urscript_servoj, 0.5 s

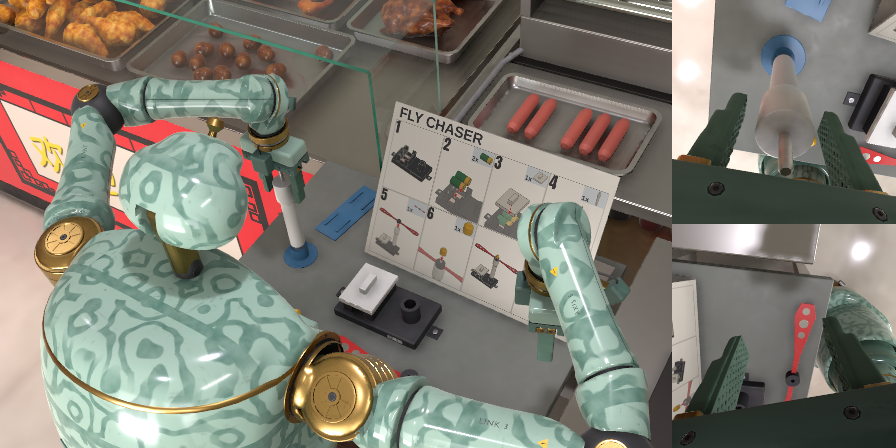R joints 137 85 -108 127 -122 128 -112, 362 -378 1030, 0 0 -100, -94 -34 0, 60. L joints 107 43 -89 112 134 -113 -73, 464 172 983, 0 -1 -100, 1 -100 1, 58. Torso joints 266. Base. Camera -341 -650 2062, 52 46 -72, 55 -82 -13
servoj([2.3852, 1.4749, -1.8851, 2.2168, -2.1322, 2.2299, -1.9573]) # right
rq_move(116) # right
servoj([1.8657, 0.7455, -1.5524, 1.9492, 2.3315, -1.9798, -1.2758]) # left
rq_move(121) # left
set_torso([0.266])
set_base([0.000, 0.000, 0.0000])

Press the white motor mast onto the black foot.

servoj([1.8691, 0.7448, -1.5528, 1.9497, 2.3361, -1.9815, -1.2738]) # left
rq_move(255) # left
set_base([0.000, 0.000, 0.0001])
